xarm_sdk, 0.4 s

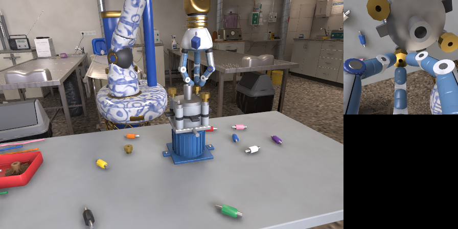R 477 210 1015, 0 0 -100, -78 -63 0, 15, tips 0 -16 146, 13 9 147, -13 7 146. Base. Camera 1085 -8 1160, -91 21 -36, 23 97 -3
arm.set_servo_cartesian([476.7, 210.0, 1015.3, 179.8, -0.1, -51.2])
arm.set_gripper_position(87)
arm.move_thumb(0.0, -15.6, 146.3)
arm.move_index(13.3, 8.6, 147.0)
arm.move_middle(-12.6, 7.0, 146.4)
base.move(0.0, 0.0, 0.0)

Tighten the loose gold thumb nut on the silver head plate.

arm.set_servo_cartesian([476.7, 210.5, 1017.4, 179.6, -0.1, -16.7])
arm.set_gripper_position(109)
arm.move_thumb(0.0, -15.8, 146.4)
arm.move_index(13.7, 8.2, 146.6)
arm.move_middle(-15.9, 8.3, 147.6)
base.move(0.1, 0.0, 0.0)
